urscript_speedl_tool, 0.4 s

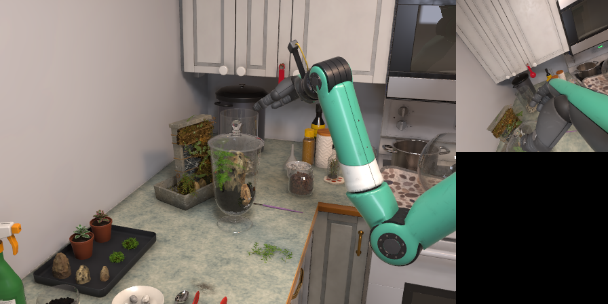R 107 274 1174, -72 53 44, 53 0 85, 68, tips 21 14 153, 30 102 155, 6 102 155. Camera 1577, 0 33 94, 100 0 0

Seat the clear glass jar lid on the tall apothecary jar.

halt
